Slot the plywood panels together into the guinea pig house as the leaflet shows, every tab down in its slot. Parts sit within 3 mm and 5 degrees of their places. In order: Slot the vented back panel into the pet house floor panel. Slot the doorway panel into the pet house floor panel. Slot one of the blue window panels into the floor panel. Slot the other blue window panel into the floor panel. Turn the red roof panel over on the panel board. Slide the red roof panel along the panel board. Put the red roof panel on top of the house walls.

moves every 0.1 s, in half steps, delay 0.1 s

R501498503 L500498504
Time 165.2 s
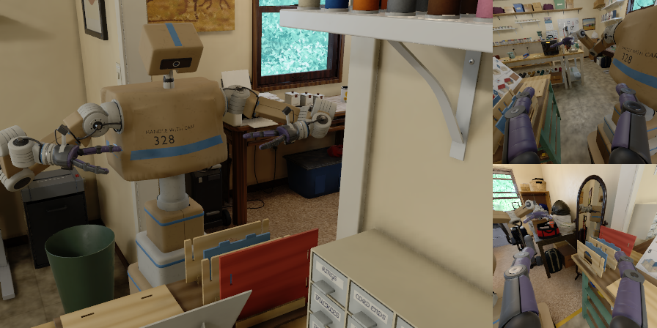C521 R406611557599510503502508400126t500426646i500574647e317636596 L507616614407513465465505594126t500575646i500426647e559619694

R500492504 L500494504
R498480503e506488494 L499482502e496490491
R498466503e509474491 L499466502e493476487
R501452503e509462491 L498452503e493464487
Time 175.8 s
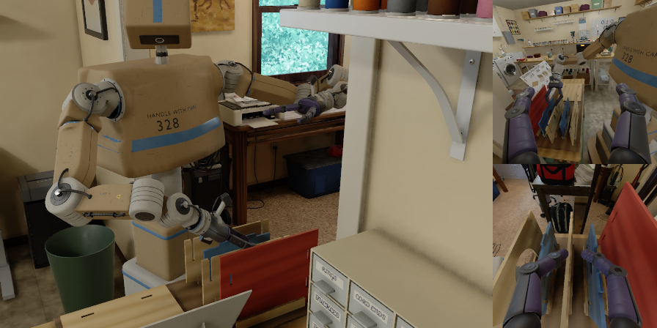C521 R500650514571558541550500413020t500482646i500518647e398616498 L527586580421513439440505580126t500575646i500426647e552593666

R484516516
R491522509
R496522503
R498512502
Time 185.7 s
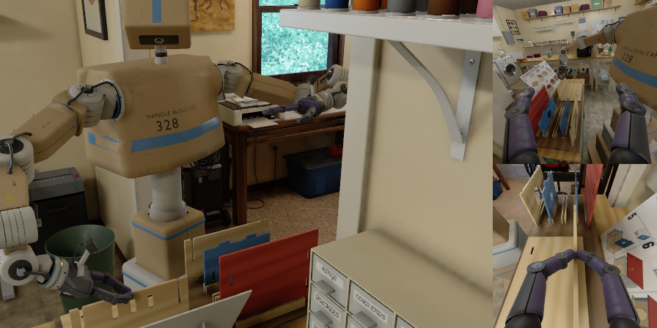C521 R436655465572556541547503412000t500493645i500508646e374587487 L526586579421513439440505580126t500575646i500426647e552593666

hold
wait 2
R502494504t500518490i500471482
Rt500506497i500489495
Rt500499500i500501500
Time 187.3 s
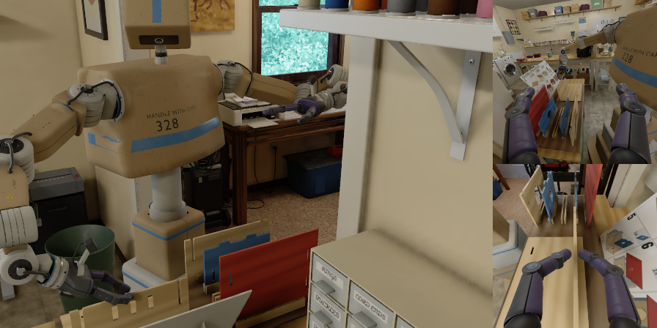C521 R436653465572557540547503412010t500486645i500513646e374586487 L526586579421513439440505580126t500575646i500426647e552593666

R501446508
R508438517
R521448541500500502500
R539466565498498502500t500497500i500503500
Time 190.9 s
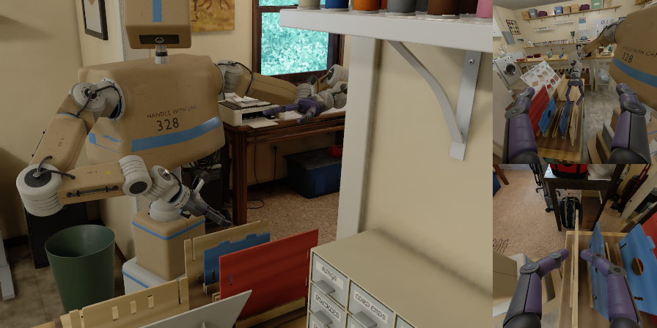C521 R485650540568563538549500413018t500482646i500517646e386606492 L527586580421513439440505580126t500575646i500426647e552593666

R498526502
R498520502
R498512502
hold
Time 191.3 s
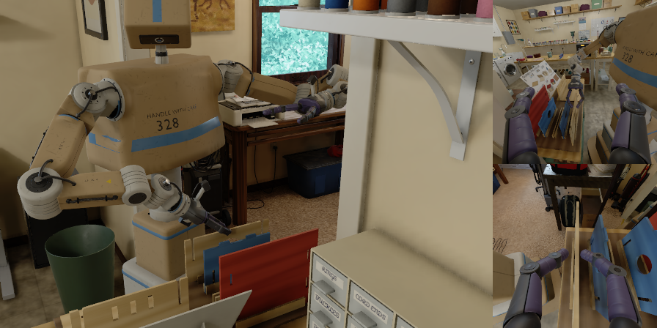C521 R484656540568563539549500413018t500482646i500517646e385608493 L527586580421513439440505579126t500575646i500426647e552593666

hold
Rt500506500i500496500
hold
Rt500506500i500496500
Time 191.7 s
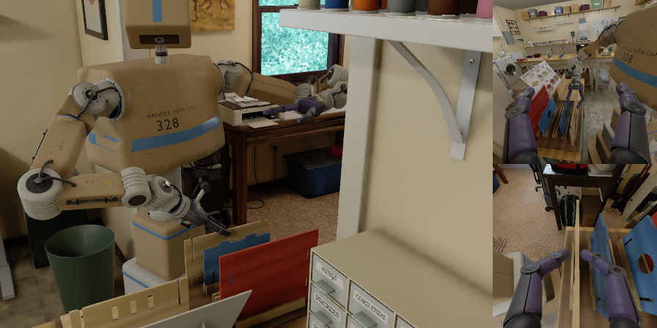C521 R484656540568563538549500413012t500486646i500515646e385608493 L527586580421513439440505579126t500575646i500426647e552593666

Rt500506500i500496500
Rt500506500i500496500
Rt500506500i500496500
Rt500501499i500499499
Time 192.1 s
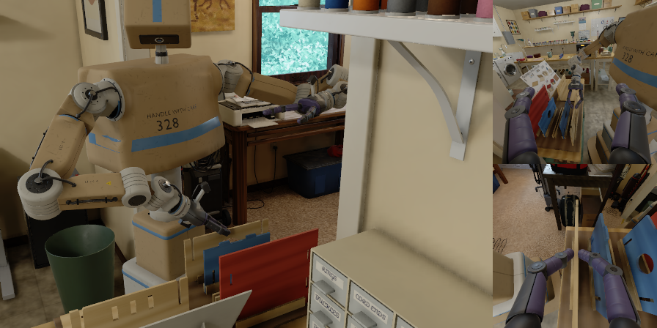C521 R484656540568563538549500413004t500492647i500512647e385608493 L527586580421513439440505579126t500575646i500426647e552593666

Rt500510494i500484492
Rt500519488i500470482
Rt500526484i500463476
hold
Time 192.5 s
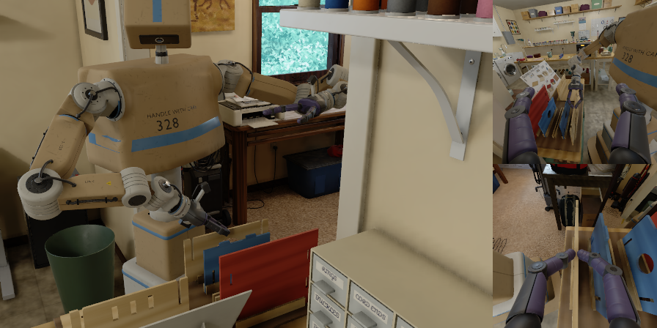C521 R484656540568563538549500413000t500494645i500510645e385608493 L527586580421513439440505580126t500575646i500426647e552593666

Rt500524485
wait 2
R498482502
R498464502
R496444500
R487438494
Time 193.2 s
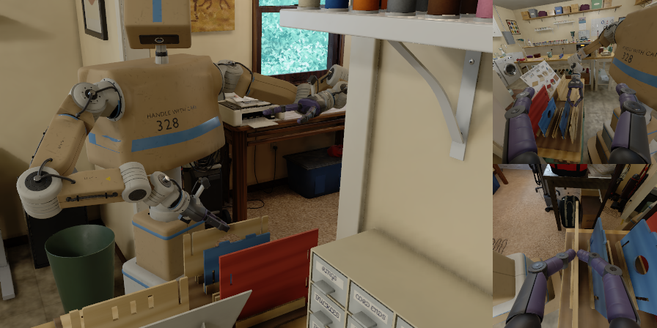C521 R484650540568562538549500413000t500494645i500510645e385606492 L527586580421513439440505580126t500575646i500426647e552593666

R460448477
R434466460
R415486452
R408494447
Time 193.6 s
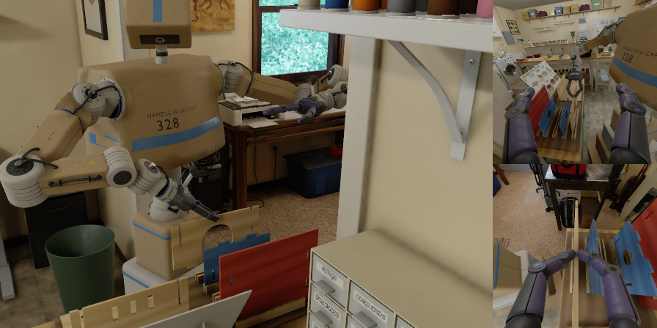C521 R473643533568563538549500413000t500494645i500510645e372596490 L527586580421513440440505580126t500575646i500426647e552593666

R410498447
R412498447
R412498447
R410498447
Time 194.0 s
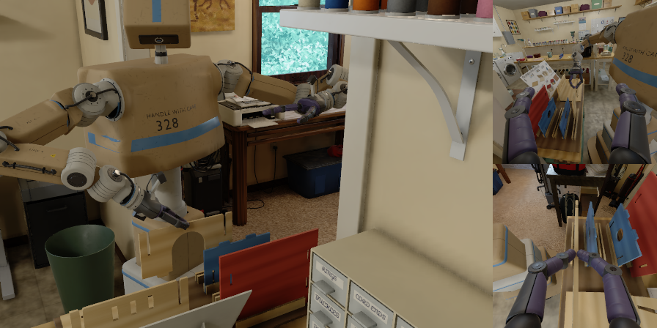C521 R455642521568563538549500413000t500494645i500510645e354580495 L526586579421513439440505579126t500575646i500426647e552593666

R408500447
R409498449e462436532
R411500449
R411500449
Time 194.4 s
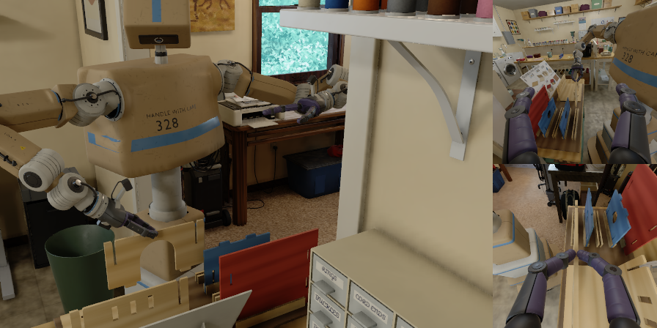C521 R436642510568562538549499413000t500494645i500510645e345565502 L526586579421513439440505580126t500575646i500426647e552593666

R415508453
R419510456
R432518464
R447524473
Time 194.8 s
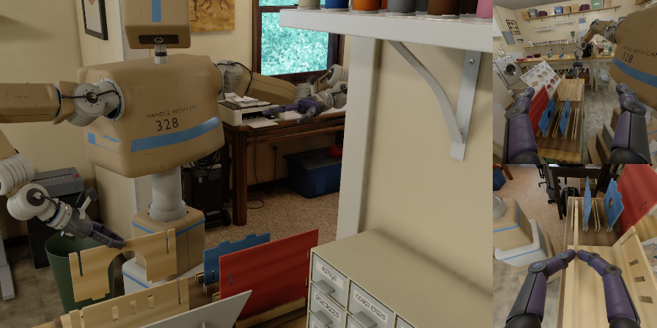C521 R420645500568562538549499413000t500494645i500510645e342559505 L526586579421513439440505579126t500575646i500426647e552593666

R469528486
R486526496
R498516502
hold
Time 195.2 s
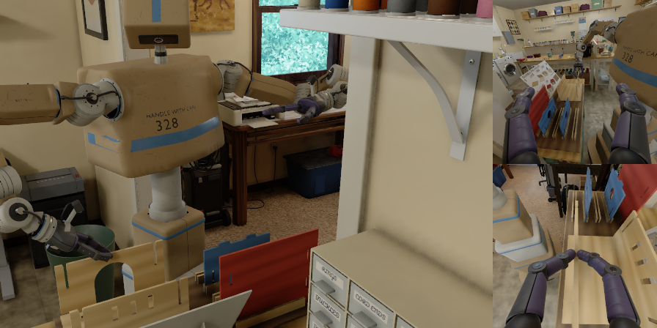C521 R416651498568562539549500413000t500494645i500510645e343561504 L526586579421513439440505579126t500575646i500426647e552593666

hold
hold
hold
hold
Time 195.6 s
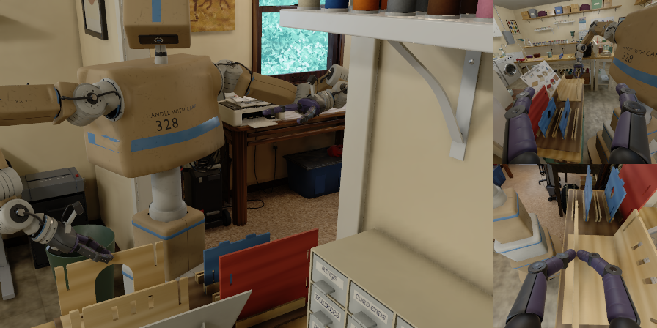C521 R416651498568563538549500413000t500494645i500510645e343562503 L526586579421513439440505579126t500575646i500426647e552593666

hold
R502496504
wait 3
R502502500500502498500
R504506498
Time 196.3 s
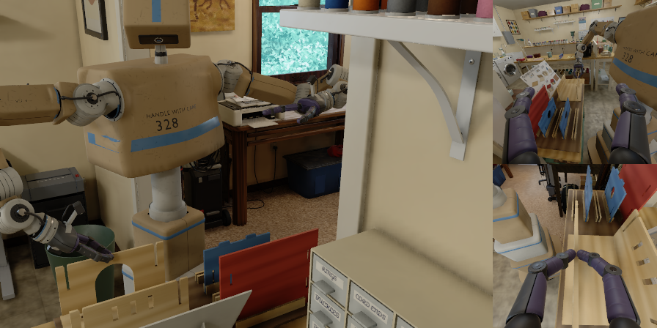C521 R416651498568563538549500413000t500494645i500510645e343562503 L526586579421513439440505580126t500575646i500426647e552593666

hold
R500500500
hold
hold
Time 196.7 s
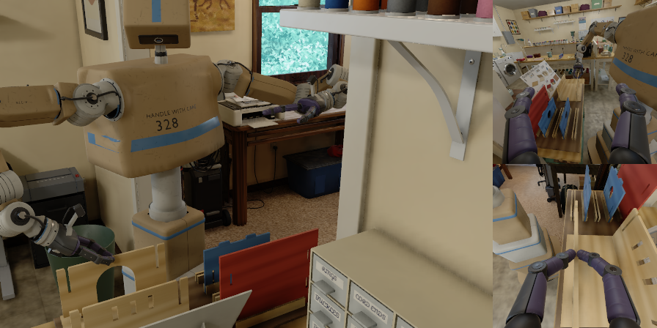C521 R417652498569562538549500413000t500494645i500510645e344563503 L526586579421513439440505579126t500575646i500426647e552593666

hold
R500496504500500498500
R500498504
R500500504
R500502504
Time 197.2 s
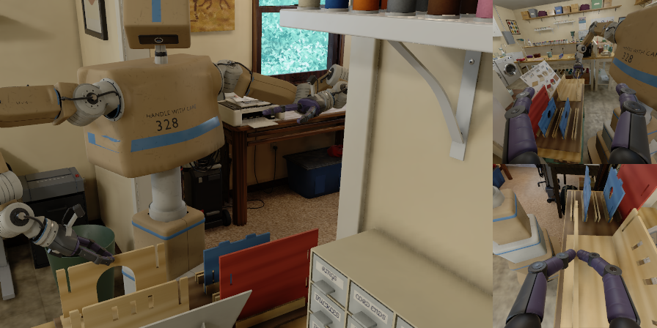C521 R417652498569561538549499413000t500494645i500510645e344563503 L526586579421513439440505579126t500575646i500426647e552593666

R500504502
R500504502
R500506504
R500506504
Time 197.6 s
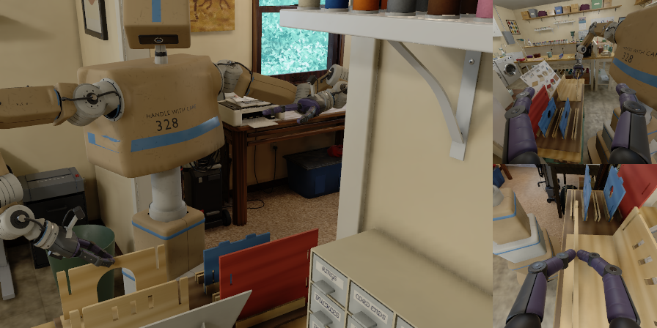C521 R417654498569561538549499413000t500494645i500510645e344564502 L526586579421513439440505579126t500575646i500426647e552593666

R500508502
R500506502
hold
R500500504
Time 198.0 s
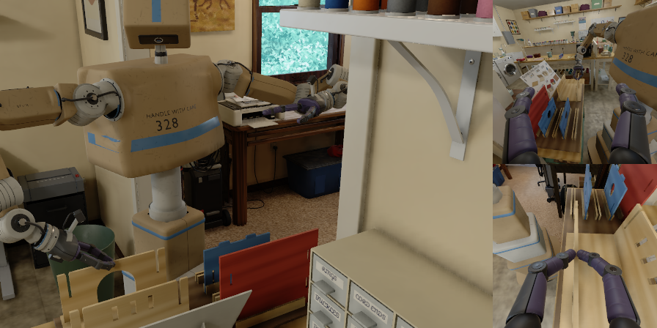C521 R417656498569561538549499413000t500494645i500510645e344566502 L526586579421513439440505579126t500575646i500426647e552593666

hold
hold
R500498504
Rt500518490i500471483
Rt500506497i500489496
R500496502t500499500i500501500
Rt500497500i500503500
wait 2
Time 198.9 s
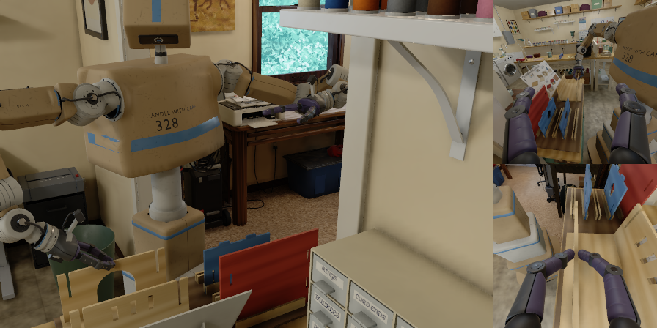C521 R417655498569561538549499413005t500491645i500512646e344565502 L526586579421513439440505580126t500575646i500426647e552593666

hold
R500490504
R500482504
R500470502t500497500i500499500
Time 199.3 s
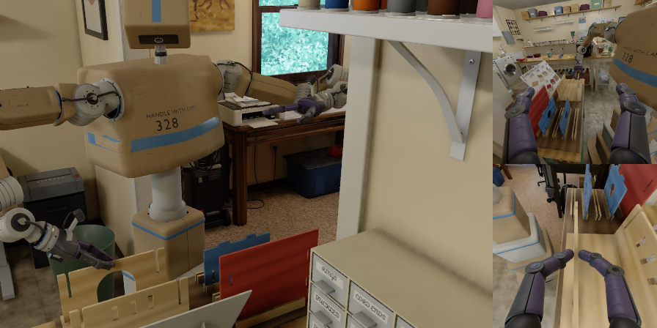C521 R417655498569561538549499413006t500491645i500513645e344565502 L526586579421513439440505580126t500575646i500426647e552593666

R502458502t500496501i500500501
R507442505t500496501
R519434506i500501501
R551448508500502498500
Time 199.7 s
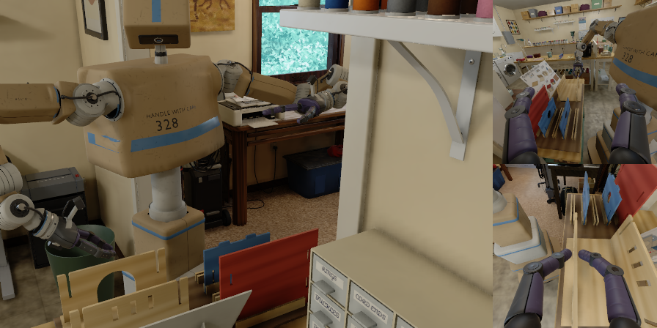C521 R418646498569561538548499413010t500487646i500513646e343560504 L526586579421513439440505580126t500575646i500426647e552593666

R583470512500502496500t500498500i500502500
R605486515500502496500
R607494515498504496500
R609496515498504496500
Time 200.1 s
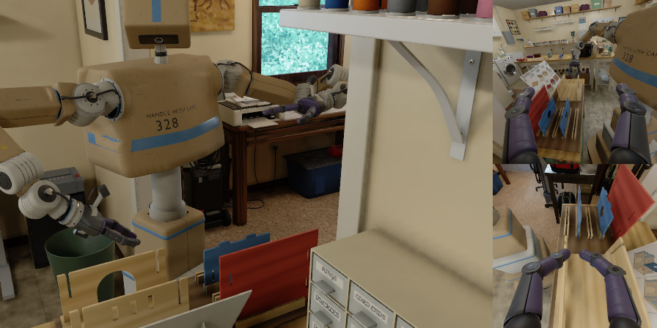C521 R438640500571560537547498412014t500485646i500515646e346566501 L526586579421513439440505579126t500575646i500426647e552593666

R607496515499504494500
R607496515498504496500
R609498515498506496500
R609498515498506496500
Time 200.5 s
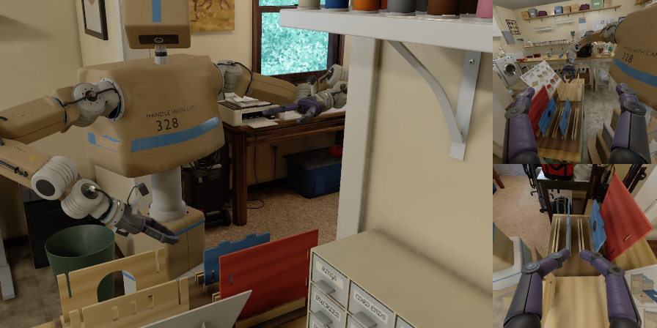C521 R458640503573558535545497411014t500485646i500515646e353578495 L526586579421513439440505579126t500575646i500426647e552593666

R609496517498504496500
R609496517497504496500
R607498515497504496500
R605502515498504496500
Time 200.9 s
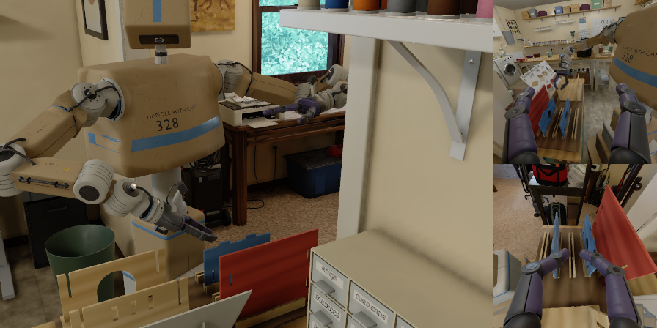C521 R483640506576556533542495410014t500485646i500515646e374595489 L526586579421513439440505579126t500575646i500426647e552593666

R599510512498504496500
R580522506
R563534499
R539536495
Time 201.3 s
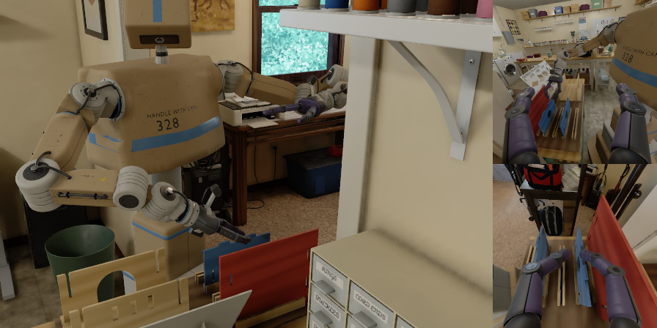C521 R500644507578554532541494409014t500485646i500515646e388601490 L527586580421513439440505579126t500575646i500426647e552593666

R523528495
R508516497
hold
R498498502500502500500
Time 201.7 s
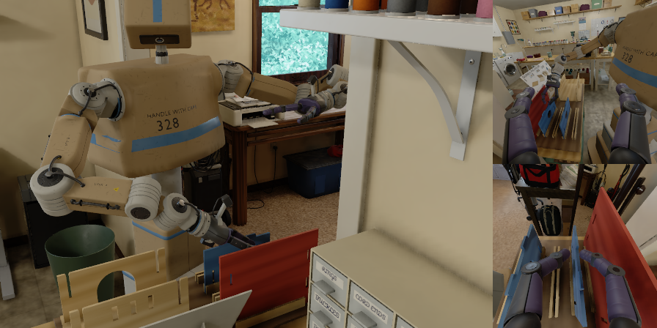C521 R504649506578554531541493409014t500485646i500515646e394604491 L527586580421513439440505579126t500575646i500426647e552593666

Re502494496
hold
R498496500
R498500500
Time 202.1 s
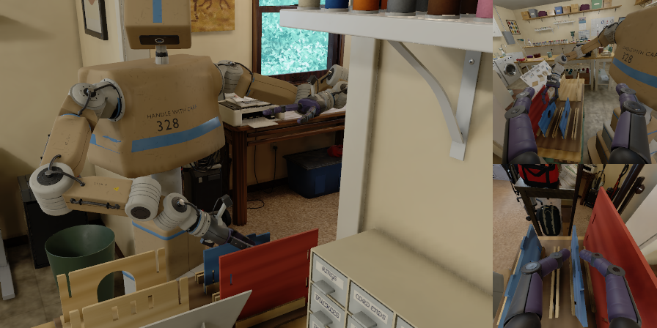C521 R504649506578554531540494409014t500485646i500515646e394604491 L527586580421513439440505579126t500575646i500426647e552593666

R498508496
R501520492
R503530492
R500534498
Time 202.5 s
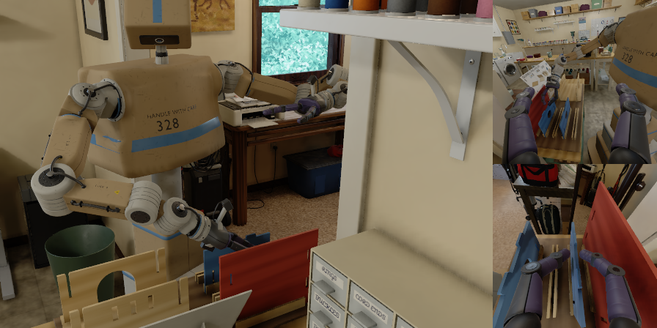C521 R505653504578554531540494409014t500485646i500515646e395605491 L527586580421513439440505579126t500575646i500426647e552593666

R500530500
R498522502
R498514502502496500500
R498504502504492502500
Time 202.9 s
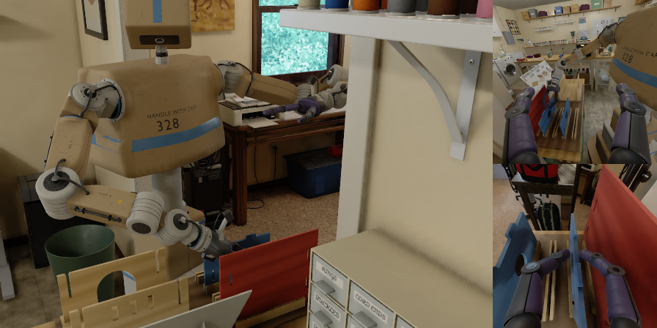C521 R505658504578554532541494409014t500485646i500515646e396607493 L526586580421513439440505579126t500575646i500426647e552593666

R500498498504494502500
hold
R498496502
Rt500505500i500495500
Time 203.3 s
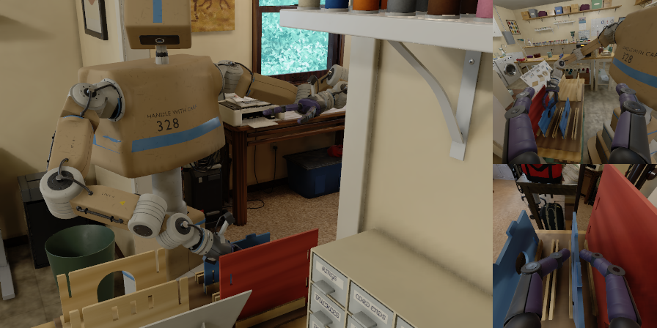C521 R505659504576555535544496410014t500485646i500515646e398607492 L527586580421513439440505580126t500575646i500426647e552593666

hold
Rt500505500
Rt500505500i500495500
Rt500505500i500495500
